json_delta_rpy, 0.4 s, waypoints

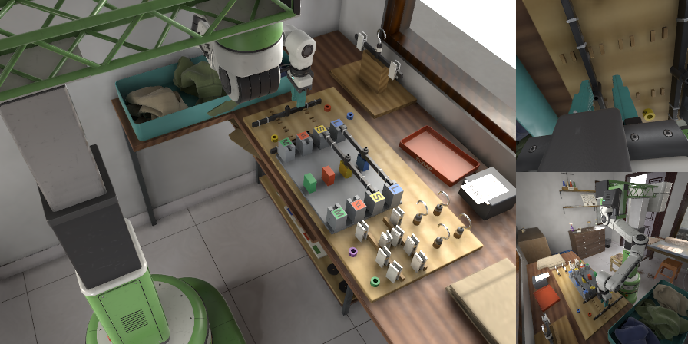R 669 352 83, 0 0 -100, -6 -100 0, 30. Base. Camera -27 -802 1223, 28 60 -75, 90 -44 -2

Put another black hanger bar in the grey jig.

{"arm": {"position": {"x": -3.0, "y": 18.3, "z": -3.9}, "rotation": {"roll": 0.0, "pitch": 0.0, "yaw": 4.5}}, "base": {"forward": 0.1, "left": -0.1, "turn_left": 0.0}}
